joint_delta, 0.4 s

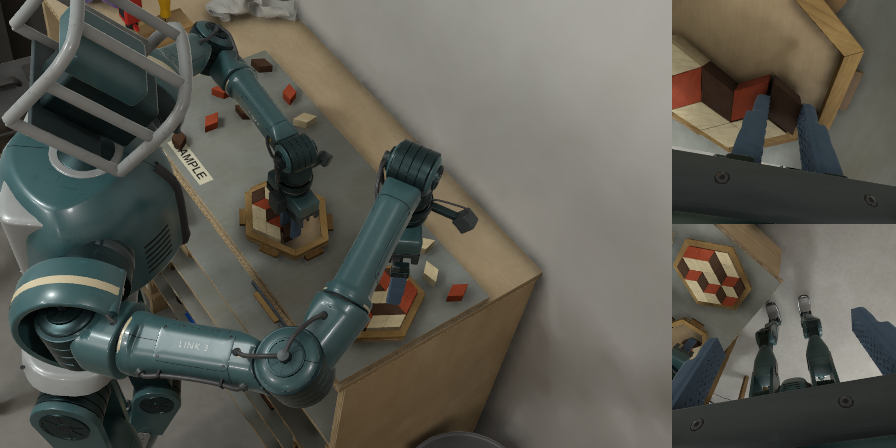R joints 104 19 -75 80 -80 111 -115, 476 -69 396, 0 0 -100, 0 -100 0, 110. L joints 30 62 -54 126 -122 89 -88, 322 262 57, 0 1 -100, 60 -80 -1, 26. Torso joints 502. Base. Camera 319 -927 1527, 5 63 -77, 100 3 8

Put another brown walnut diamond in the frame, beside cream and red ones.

R500500500501500500501500 L488507495509490489507495 B500500500
